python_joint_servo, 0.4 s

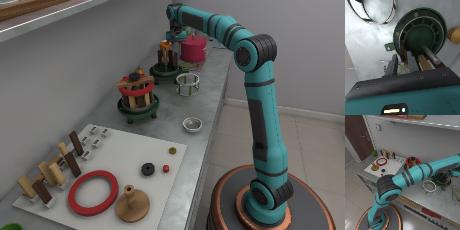R joints 74 20 71 0 89 29, 282 -765 992, 0 0 -100, 98 -22 0, 25. Base. Camera 600 414 1499, -18 -76 -62, -97 25 -2
arm.servo_j([1.289, 0.344, 1.245, 0.000, 1.550, 0.505])
arm.gripper.move(0.025)
base.move(0.000, 0.000, 0.000)

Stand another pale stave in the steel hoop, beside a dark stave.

arm.servo_j([1.212, 0.250, 1.305, -0.029, 1.558, 0.609])
